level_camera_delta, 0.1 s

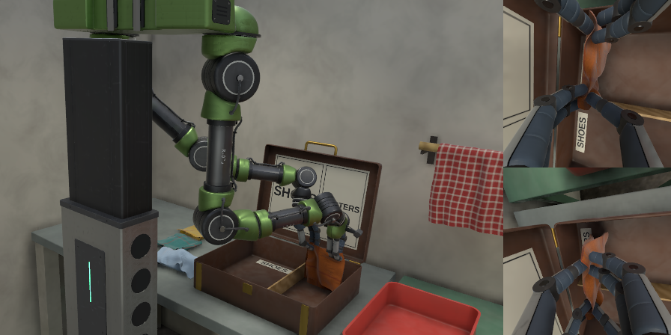R 316 594 1338, 16 95 25, -56 30 -77, 0, tips 0 -8 146, 12 11 146, -12 7 148. L 237 593 1394, 37 93 9, -56 30 -77, 0, tips 0 7 143, 12 -8 147, -12 -12 145. Base. Camera 1532, 1 23 97, 100 -5 0

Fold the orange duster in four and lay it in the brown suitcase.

R489520484500500500500t500515493i500493497m500486493 L487520484500500500500t500491496i500511495m500506498 B500500500
